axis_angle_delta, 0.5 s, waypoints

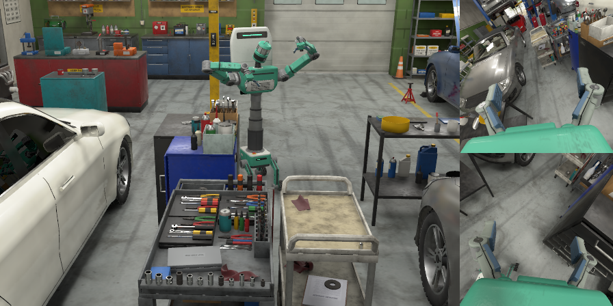R 477 -239 678, 73 10 -68, 13 -99 0, 116. L 548 198 986, 89 -38 -26, -44 -88 -19, 116. Base. Camera 4600 -2032 1643, -88 34 -33, 36 93 0

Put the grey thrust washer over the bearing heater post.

right position: 0.1 0.0 0.0; rotation: -0.32 0.95 -0.07 0.1
left position: 0.1 0.1 -0.1; rotation: -0.09 0.97 -0.23 0.1
base: 12.8 1.7 0.2
